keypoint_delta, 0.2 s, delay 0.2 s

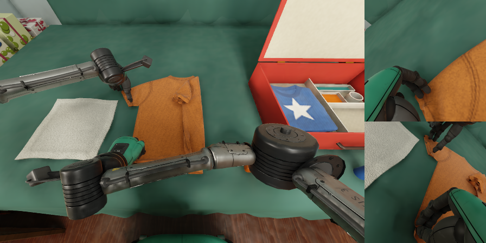R -155 420 141, 0 100 0, 2 0 100, 0, tips 16 44 122, 22 56 125, 6 52 123, -10 43 56, -22 42 51. L -215 410 409, 0 100 -1, 41 0 -91, 48, tips 15 -15 124, 24 -78 125, 6 -78 125, -10 -41 66, -21 -39 60. Base. Head 0 27. Camera 435, 0 83 56, 100 0 0

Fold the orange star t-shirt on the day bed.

R500502500500499500500499500t503528485i498484493m499488493r499500501l501500500 L500508500498499505502499497t500500500i500500500m500500500r500501500l500500500 B500500500
